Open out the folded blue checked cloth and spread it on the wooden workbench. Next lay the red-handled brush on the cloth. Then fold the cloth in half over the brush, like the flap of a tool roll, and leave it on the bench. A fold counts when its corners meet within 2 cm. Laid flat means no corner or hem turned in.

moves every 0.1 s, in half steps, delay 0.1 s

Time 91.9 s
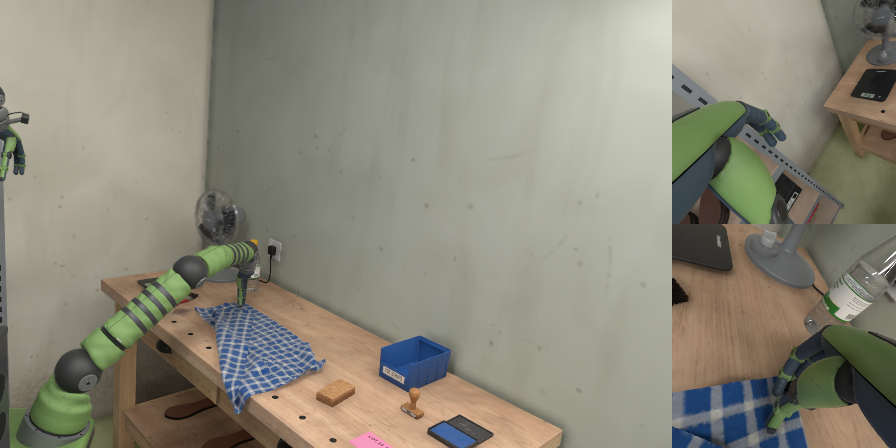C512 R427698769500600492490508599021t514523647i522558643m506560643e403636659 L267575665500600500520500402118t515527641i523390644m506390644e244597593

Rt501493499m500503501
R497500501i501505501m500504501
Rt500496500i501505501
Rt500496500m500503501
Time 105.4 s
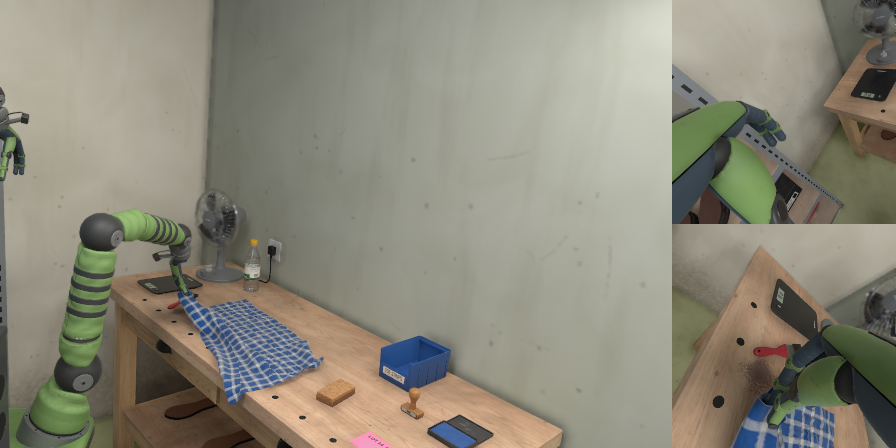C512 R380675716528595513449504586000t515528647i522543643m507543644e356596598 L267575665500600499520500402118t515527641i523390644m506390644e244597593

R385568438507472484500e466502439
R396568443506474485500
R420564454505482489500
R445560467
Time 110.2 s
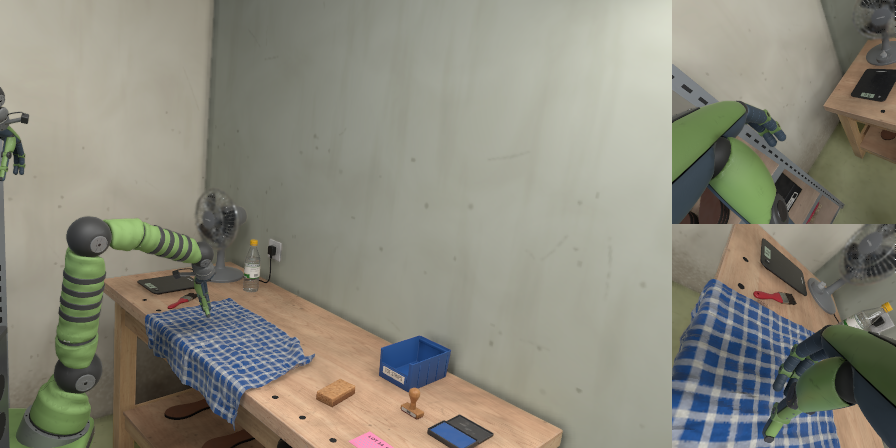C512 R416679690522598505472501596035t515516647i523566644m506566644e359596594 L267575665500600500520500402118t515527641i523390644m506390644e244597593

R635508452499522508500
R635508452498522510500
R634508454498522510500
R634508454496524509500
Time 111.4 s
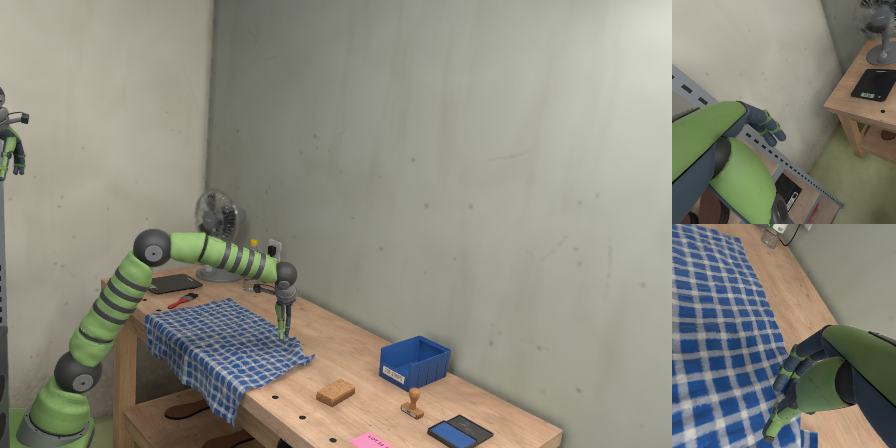C512 R482684667504600495509504599035t515516647i523566644m506566644e394610618 L267575665500600500520500402118t515527641i523390644m506390644e244597593

R617508458497520507500
R594506465498516505500
R557502479
R525500489
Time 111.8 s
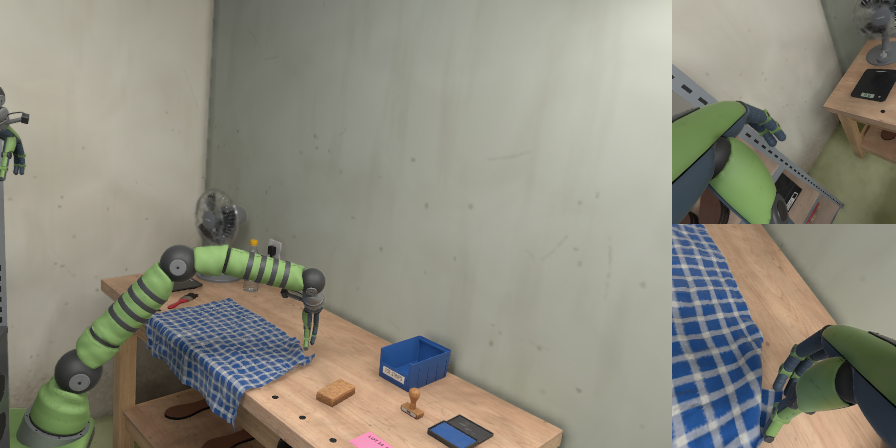C512 R501685660499600493520507598035t515516647i523566644m506566644e408621622 L267575665500600500520500402118t515527641i523390644m506390644e244597593

R506498496500502500500
hold
hold
R497504507t500501500i500498500m500498500
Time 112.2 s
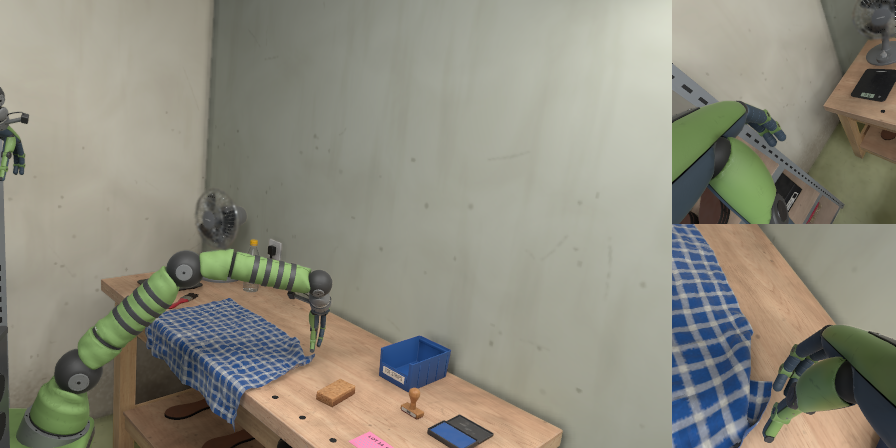C512 R503685659498600493521507598035t515516647i523566644m506566644e409621622 L267575665500600500520500402118t515527641i523390644m506390644e244597593

R497510516t500505500i500495500m500494500
R496514524i500495500
R498516525t500505500i500495500m500494500
R498516525t500505500i500495500m500494500
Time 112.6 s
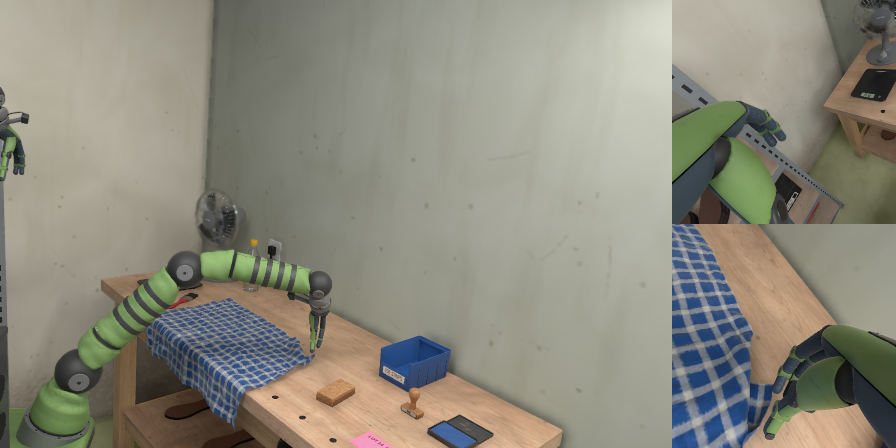C512 R502687662498600493521507597026t515520647i523561644m506561644e409622623 L267575665500600500520500402118t515527641i523390644m506390644e244597593

R496516524i500495500m500494500
R495516526t500504500i500495500m500494500
R496516524t500504500i500495500m500494500
R496510518t500504500i500495500m500494500
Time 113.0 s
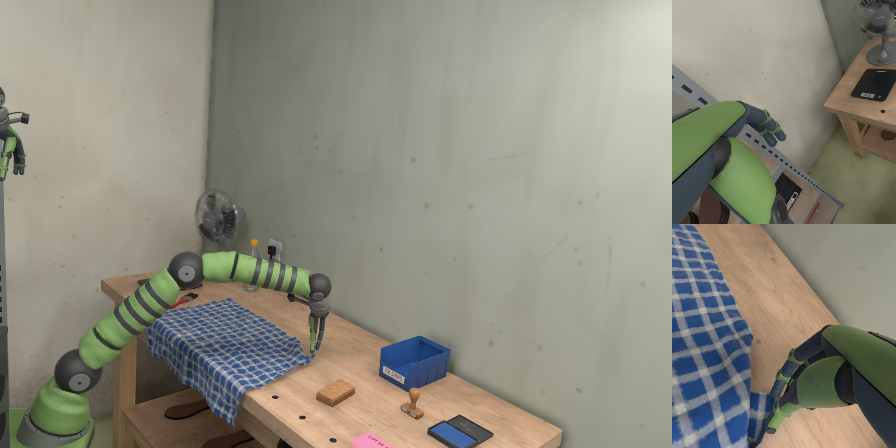C512 R502690666498600493521507597014t515525647i523555644m506553644e410623625 L267575665500600500520500402118t515527641i523390644m506390644e244597593

Rt500504500i500494500m500494500
Rt500504500i500494500m500494500
Rt500504499i500494499
Rt500503499m500498499
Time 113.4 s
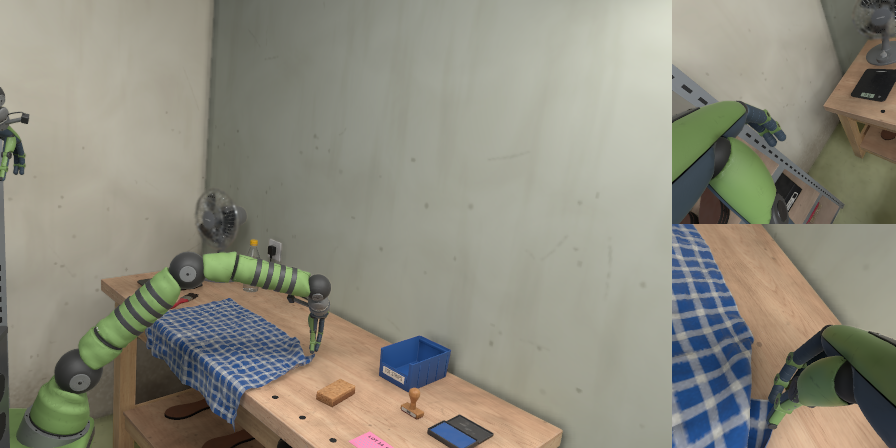C512 R502691668498600493521507597002t515530647i523548644m506545644e410623625 L267575665500600500520500402118t515527641i523390644m506390644e244597593

Rt500504499i500498500
Rt500505499
Rt500505499
R498498499t500503500i499497499m500499500
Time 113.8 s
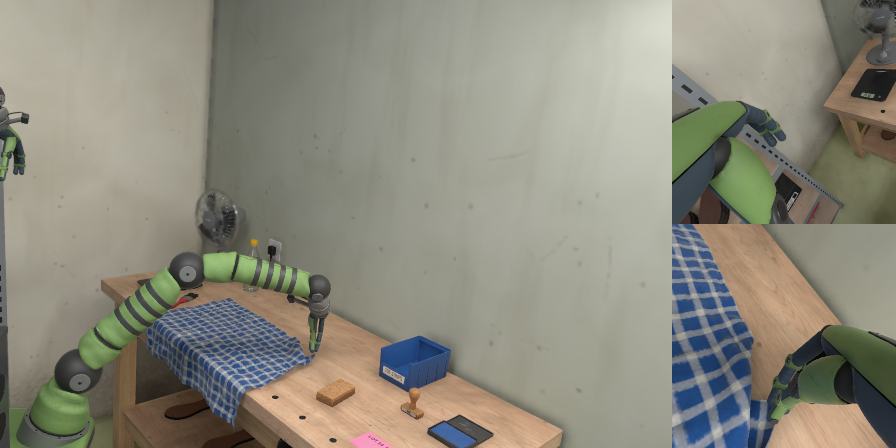C512 R502691668498600493521507597000t515535646i524546644m506545644e410623625 L267575665500600500520500402118t515527641i523390644m506390644e244597593

Rt500503500m500498499
hold
Ri499497499
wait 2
R498514499
R498530499
R498538499
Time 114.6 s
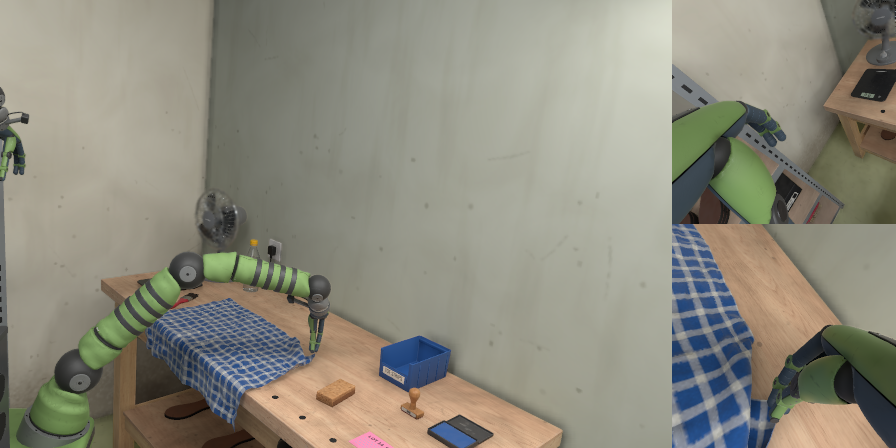C512 R502693668498600493521507597000t515534646i523545644m506544644e410623625 L267575665500600500520500402118t515527641i523390644m506390644e244597593

R501534498500502500500
R512520497500514500500m500497500
R526508496500528500500t501510499i498493497m500495498
R536502494500538500500t501518498i497489495m500494497
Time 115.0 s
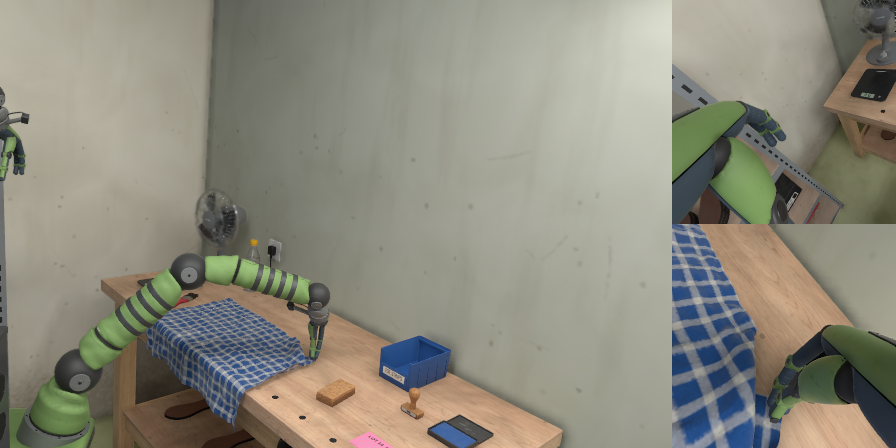C512 R503698668497600493527507596000t515535646i523544644m506543644e411624626 L267575665500600500520500402118t515527641i523390644m506390644e244597593

R540502494501542498500t501520497i497489494m499494496
R542500490501544498500i497489495m499493497
R542500488501544498500t502519498
R541500485500546500500t502519498i497489495
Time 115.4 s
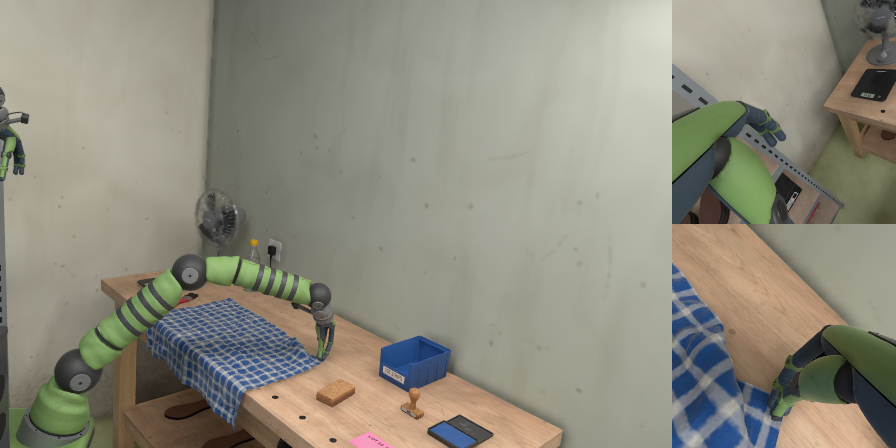C512 R510698667496600494549507587000t514537645i523543644m506543644e411625627 L267575665500600500520500402118t515527641i523390644m506390644e244597593

R539502482500544500500i497488494
R537502477500544500500
R535500474499544497500
R536500472499546497500
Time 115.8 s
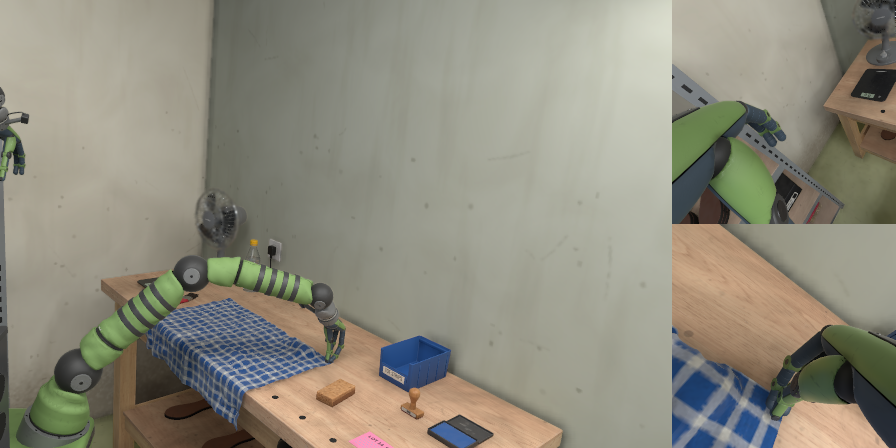C512 R516698664495600495569507572000t514537646i524542644m506543644e412626629 L267575665500600500520500402118t515527641i523390644m506390644e244597593

R534500473498542499500t502519497i495490495m500492496
R524502480500532500500
R514502489
Ri497488494
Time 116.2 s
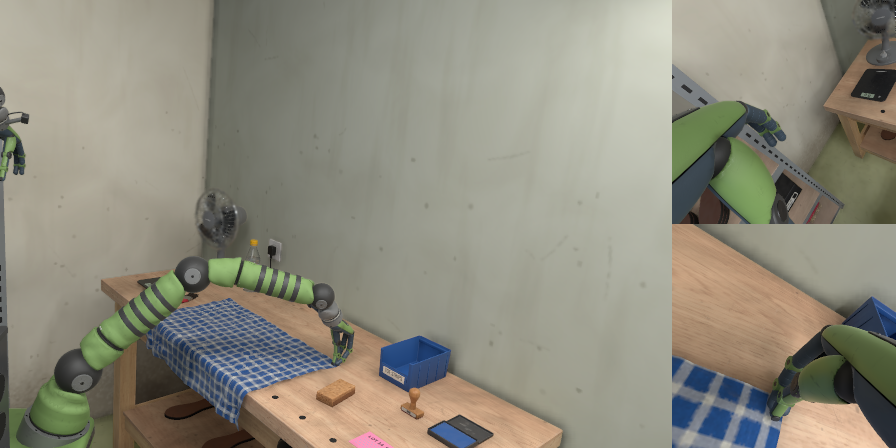C512 R521698661494600496582507557000t514536645i522543644m506543644e412627631 L267575665500600500520500402118t515527641i523390644m506390644e244597593

hold
hold
hold
hold
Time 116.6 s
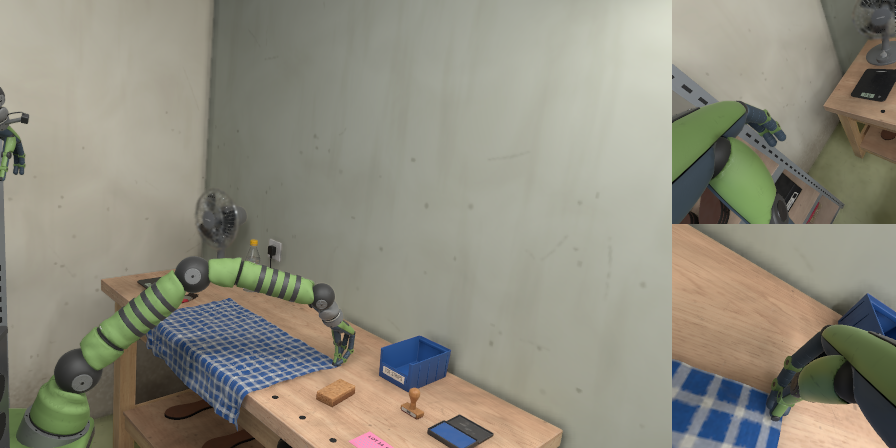C512 R521698661494600496582507557000t514537645i524542644m506543644e413627631 L267575665500600500520500402118t515527641i523390644m506390644e244597593

hold
R496468498500490500500
R487438505500478500500t501512499i498495497m500499498
R458426525500466500500t501492501i502512500m500511500
R424440547500460500500t501479501i500527500m500524500
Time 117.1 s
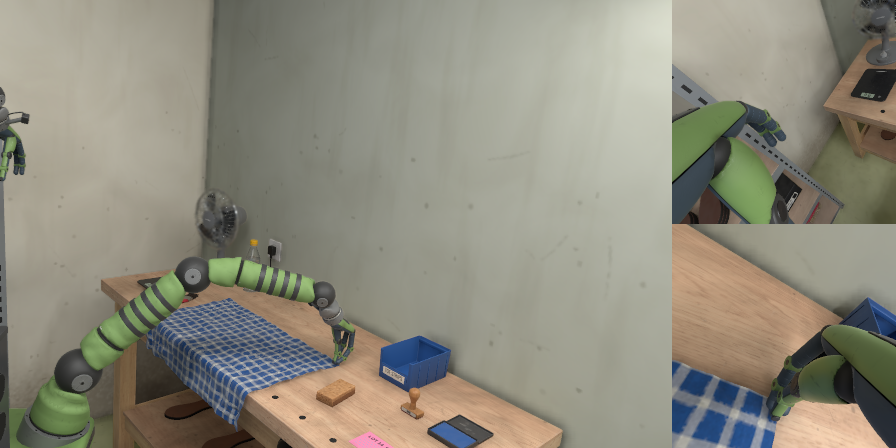C512 R520693661494600496578507562000t514537646i524543644m506544644e412626629 L267575665500600500520500402118t515527641i523390644m506390644e244597593

R406464564500460500500t500470500i500529501m500526501
R407480562500464500500t500475499i499521500m500517499
R435490543500476500500i499510500m500512500
R463494523
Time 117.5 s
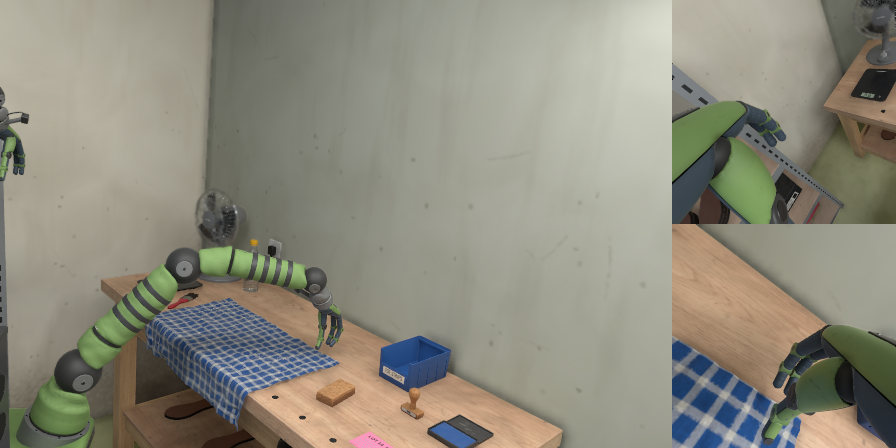C512 R507687671496600495563507577049t515508646i524574644m506571644e404619628 L267575665500600500520500402118t515527641i523390644m506390644e244597593

hold
Rm500501500
hold
hold
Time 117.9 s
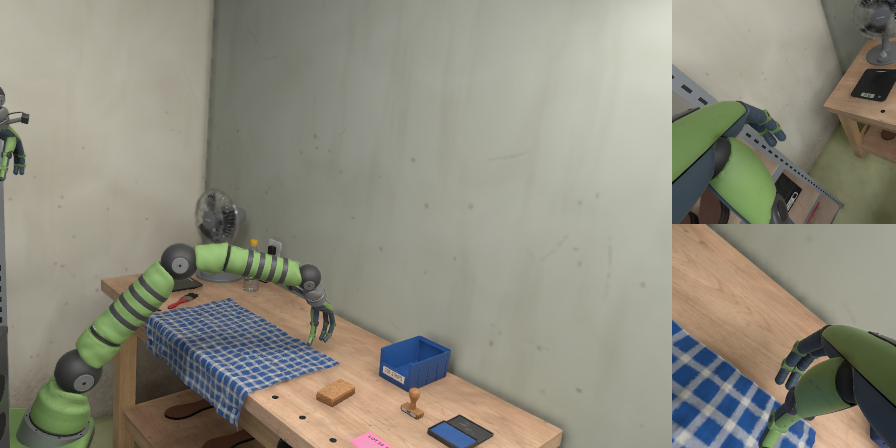C512 R504687673496600494560507579056t515505646i523576644m506576644e403618627 L267575665500600500520500402118t515527641i523390644m506390644e244597593

hold
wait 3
R473500521
R447504545
R418506571
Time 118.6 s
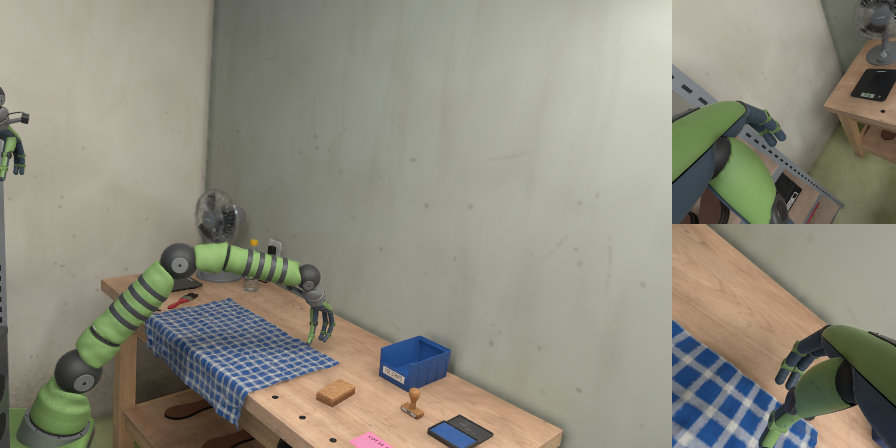C512 R501687676495600494560507579056t515505646i523576644m506576644e401617627 L267575665500600500520500402118t515527641i523390644m506390644e244597593

R404506584
R396508592
R394510595
R394510595
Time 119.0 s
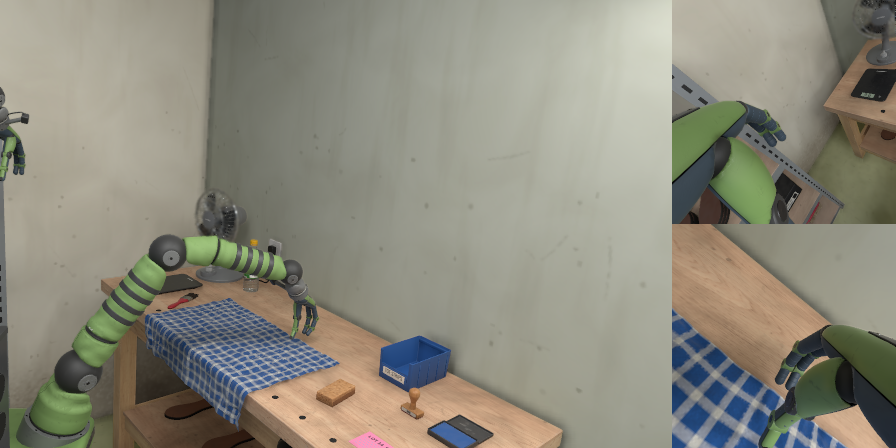C512 R485689690495600494561507579056t515505646i523576644m506576644e394611626 L267575665500600500520500402118t515527641i523390644m506390644e244597593

R394510595
R395508594
R399510589
R417520573
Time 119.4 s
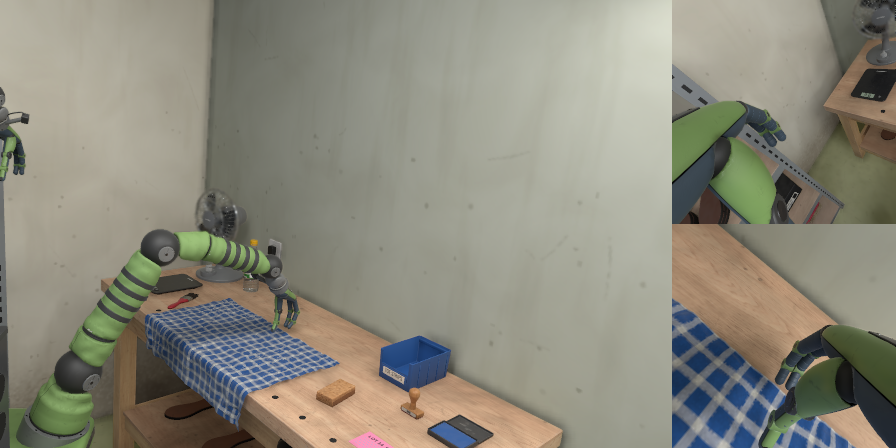C512 R468691706496600494561507579056t515505646i523576644m506576644e389608626 L267575665500600500520500402118t515527641i523390644m506390644e244597593

R441532550
R468538527
R487536514
R509524510
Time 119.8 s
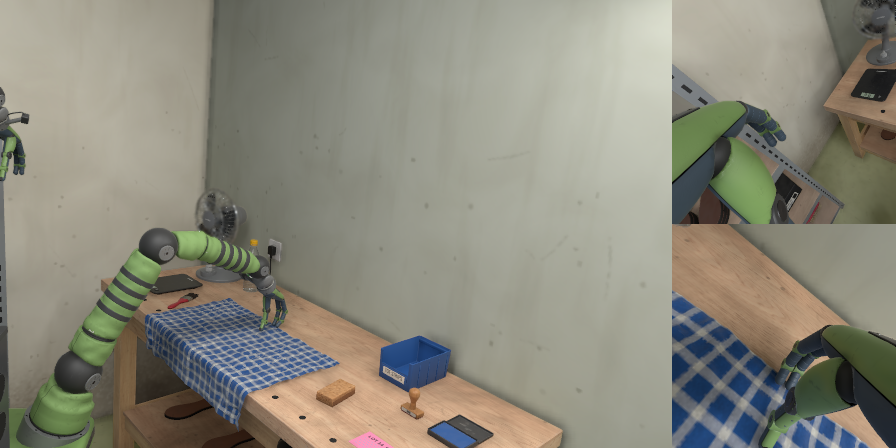C512 R461697713495600494560507579056t515505646i523576644m506576644e388609629 L267575665500600500520500402118t515527641i523390644m506390644e244597593

R523510517
R536504522
R541504527
R542504528i500503500m500502500
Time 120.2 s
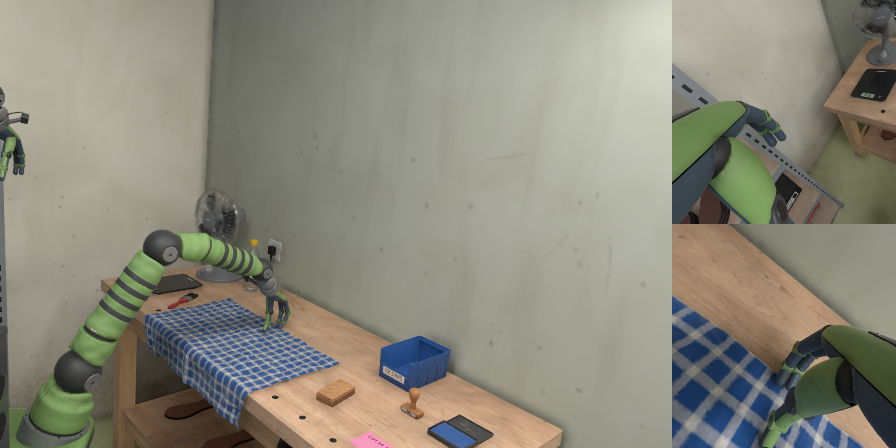C512 R466698716496600495560507579054t515505646i523574644m506575643e391612633 L267575665500600500520500402118t515527641i523390644m506390644e244597593

R540502524i500504500
R529502519i500505501m499503501
R516502509i500505501
Ri500505501m500503501
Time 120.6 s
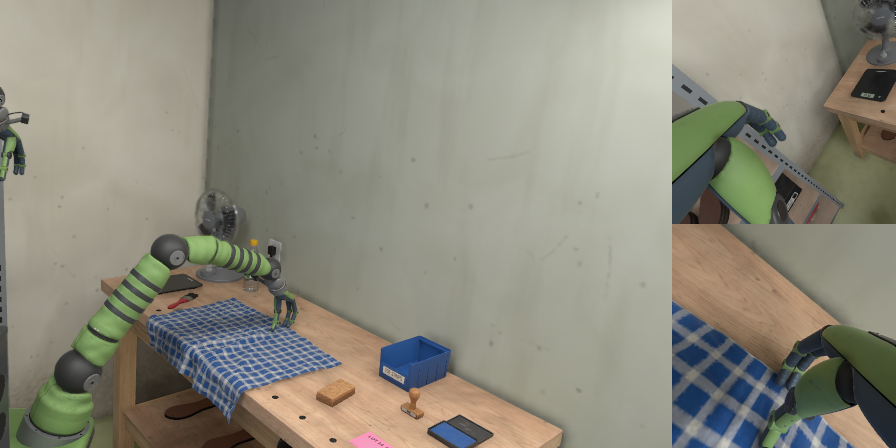C512 R471698720496600495560507579055t515505646i523575643m506576643e393615638 L267575665500600500520500402118t515527641i523390644m506390644e244597593

Rm500503501
Ri501505501
hold
hold
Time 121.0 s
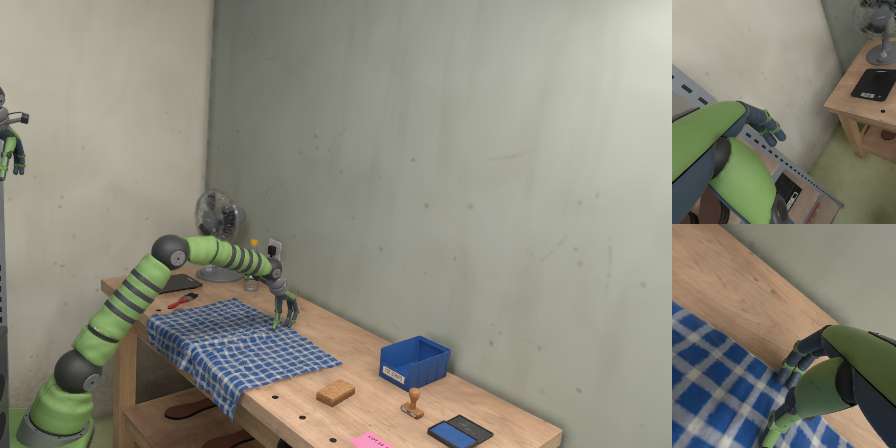C512 R471698720496600495561506579056t515505646i523576644m506576643e394615638 L267575665500600500520500402118t515527641i523390644m506390644e244597593

hold
hold
hold
hold
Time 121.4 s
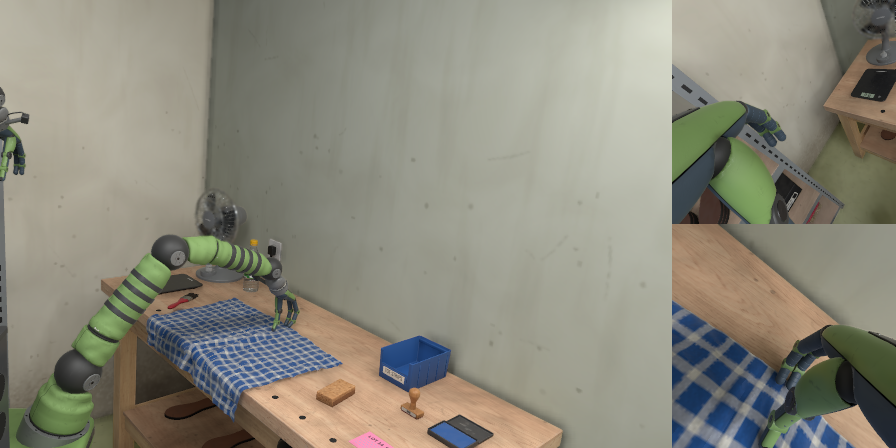C512 R471698720496600495561506579056t515505646i523576644m506577643e394615638 L267575665500600500520500402118t515527641i523390644m506390644e244597593

Rm501502501
hold
hold
R499472497499504502500i500504501
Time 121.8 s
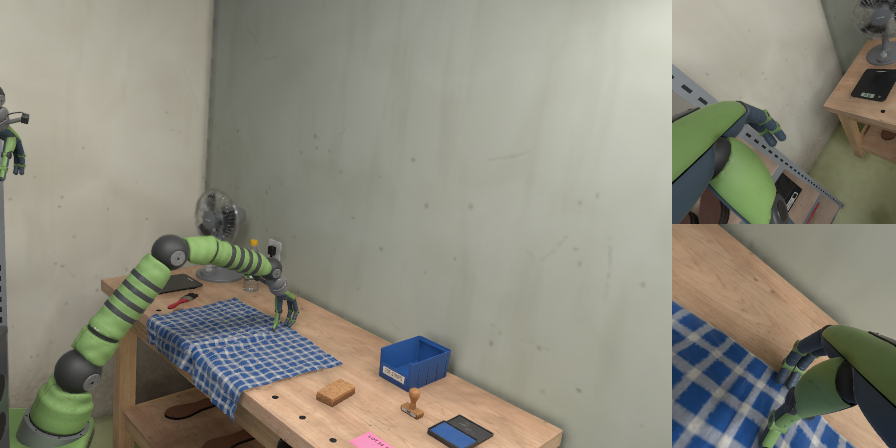C512 R471698720496600495561506579056t515505646i523577644m507577644e394615638 L267575665500600500520500402118t515527641i523390644m506390644e244597593

R501446492499510502500m500502501
R519432467500518500500
R540442435500522500500i500498500m499499500
R559470406500524500500i500496499m500498499
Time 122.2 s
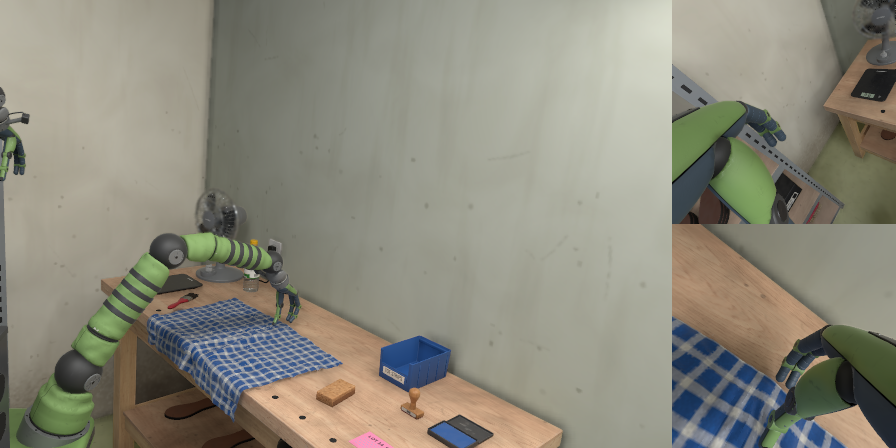C512 R474689716495600495567507574059t515505646i523580645m506578645e392613636 L267575665500600499520500402118t515527641i523390644m506390644e244597593

R569494393500522500500m500498499
R572506386500522500500
R572510386500522500500
R570512387498522499500
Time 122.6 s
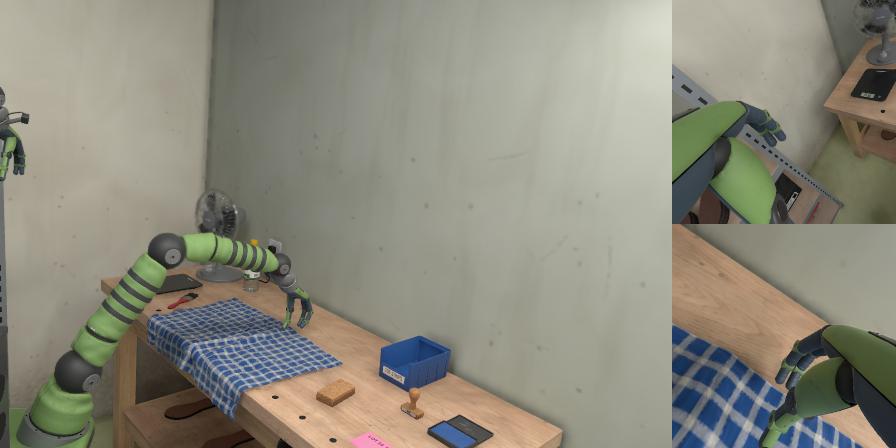C512 R485690699494600496575507565056t515505646i523576644m506577644e393612631 L267575665500600499520500402118t515527641i523390644m506390644e244597593

R567514394498520499500
R550524417500516500500
R534534443
R516538470
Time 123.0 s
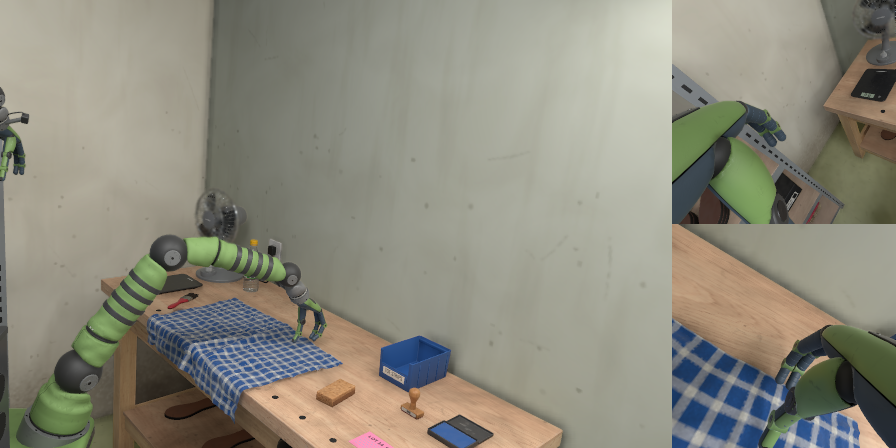C512 R495693684494600496581507557056t515505646i523576644m506577644e396613629 L267575665500600500520500402118t515527641i523390644m506390644e244597593

R509534489
R514522508501494498500
R523512523499488497500
R531504533500484500500
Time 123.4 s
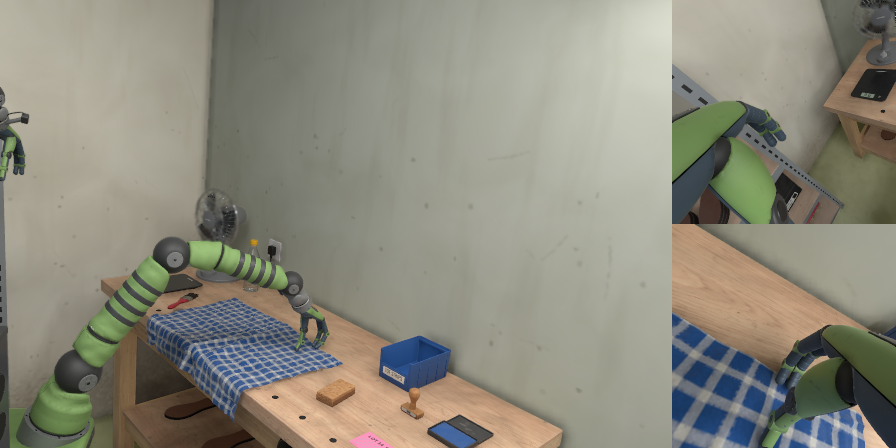C512 R497698684494600496580507559055t515505646i523575643m506576643e398615630 L267575665500600500520500402118t515527641i523390644m506390644e244597593

R534502541500482500500
R534502541499480502500i500502501
R534502541500480500500i500503501m500502501
R534502541500480500500i500504501
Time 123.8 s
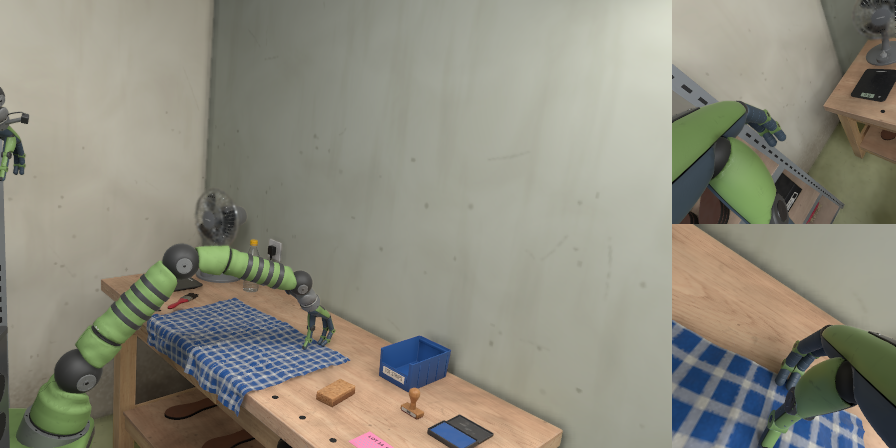C512 R503698690495600496574507567054t515505646i523574643m506575643e404622635 L267575665500600500520500402118t515527641i523390644m506390644e244597593

R536502542500480500500m500503501
R536502542500480500500i500505501
R534502537500480500500
R523504528
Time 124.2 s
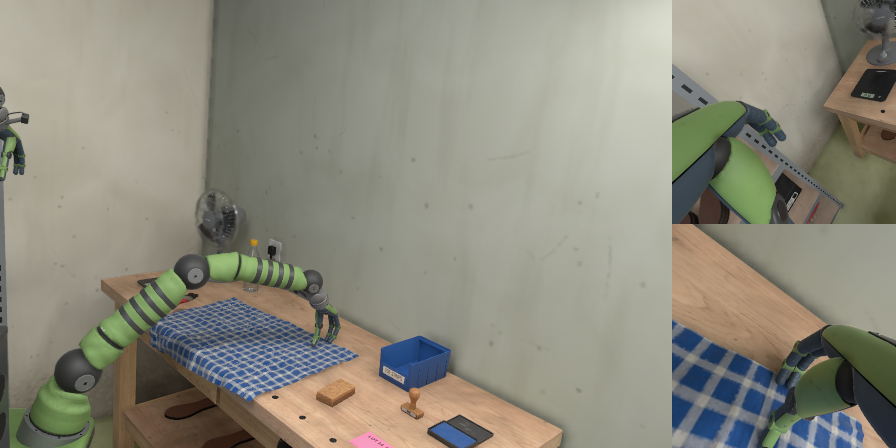C512 R509698697496600495566506575056t515505646i523576644m506577644e411630639 L267575665500600500520500402118t515527641i523390644m506390644e244597593

Ri501504501m499502501
hold
hold
hold
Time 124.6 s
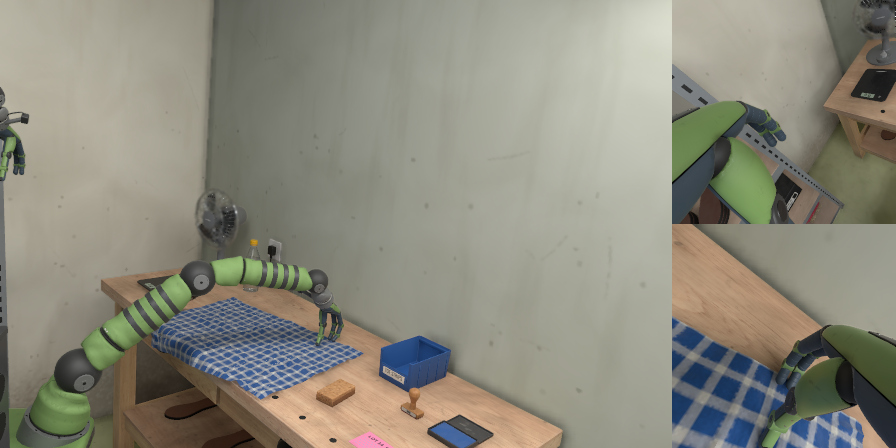C512 R511698699496600496564506577056t515505646i523576644m506577644e414633640 L267575665500600500520500402118t515527641i523390644m506390644e244597593

hold
hold
Rm500501501
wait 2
Ri501503501
R497502501m501501500
R496476500
R492444503
R466430522
